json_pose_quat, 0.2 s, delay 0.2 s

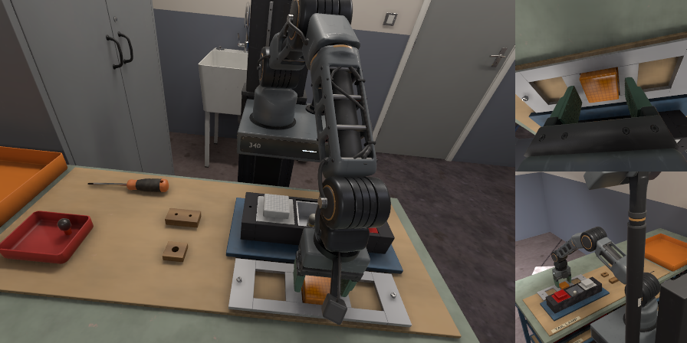R 612 101 47, 0 0 -100, 1 -100 0, 70. Base. Camera 880 -28 461, -81 0 -58, -7 99 8
{"arm": {"position": [0.612, 0.101, 0.047], "rotation": [0.001, 1.000, 0.003, 0.002], "gripper": 0.070}, "base": [0.000, 0.000, 0.000]}

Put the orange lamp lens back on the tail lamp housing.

{"arm": {"position": [0.612, 0.102, 0.035]}}
